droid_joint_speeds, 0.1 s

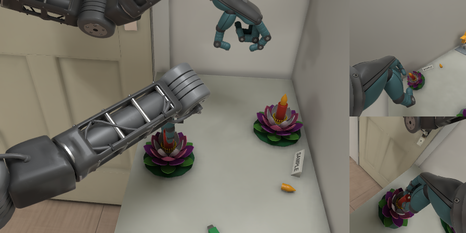R joints 75 17 -79 69 105 -70 -58, 558 35 87, -1 0 -100, -23 97 0, 16, tips 15 31 124, 24 62 125, 6 62 124, -10 40 61. L joints 64 13 -30 76 26 -94 27, 703 146 245, 0 -6 -100, -100 -1 0, 25, tips 16 -19 107, 16 -75 107, 6 -43 74, -10 -40 66. Torso joints 286. Base. Camera 639 -572 647, -9 76 -64, 99 11 0

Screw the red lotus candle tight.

[0.01, 0.47, -0.20, 0.88, -0.75, 0.90, 1.83, 0.99, 0.000, 0.000, 0.000, 0.000, 0.000, 0.000, 0.000, 0.000, 0.000, 0.000, 0.010, -0.027, 0.00, 0.00, 0.00, 0.00, 0.00, 0.00, 0.00, 0.74, 0.000, 0.000, 0.000, 0.000, 0.000, 0.000, 0.000, 0.000, 0.000, 0.000, 0.000, 0.000, 0.000, 0.000, 0.000, 0.00]
